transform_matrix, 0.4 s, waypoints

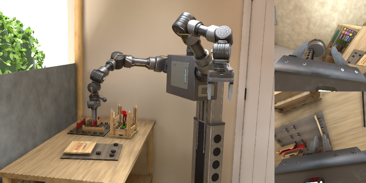R 631 -251 118, -1 0 -100, 64 77 0, 16. L 280 610 383, -1 0 -100, 89 -46 -1, 80. Base. Camera 1182 1769 618, -39 -91 -15, -92 39 2
right matrix: -0.772 0.635 -0.005 0.631 0.635 0.772 0.004 -0.251 0.007 0.000 -1.000 0.118; gripper: 0.016
left matrix: 0.456 0.890 -0.006 0.280 0.890 -0.456 0.000 0.610 -0.003 -0.005 -1.000 0.383; gripper: 0.080
base: 0.000 0.000 0.000

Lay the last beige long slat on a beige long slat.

right matrix: -0.826 0.563 -0.002 0.640 0.563 0.826 -0.001 -0.253 0.001 -0.002 -1.000 0.053
left matrix: 0.455 0.891 -0.006 0.280 0.891 -0.455 -0.002 0.611 -0.004 -0.004 -1.000 0.383
